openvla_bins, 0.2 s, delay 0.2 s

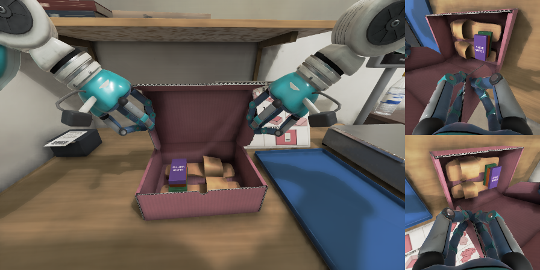R 120 -18 314, -49 59 64, -54 -78 31, 3, tips 0 -9 119, 1 0 115, 0 7 118, -21 0 122. L -126 -21 308, 49 56 66, -49 81 -32, 1, tips 0 5 115, 11 0 121, 0 -10 120, -12 0 118. Base. Head -3 29. Camera 341, 0 -88 -48

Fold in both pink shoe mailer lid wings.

127 128 128 129 128 128 0 128 128 128 127 128 127 128 128 128 128 128 128 128 128 128 128 128 128 0 128 128 128 128 128 128 128 128 128 128 128 128 128 128 128 128 128
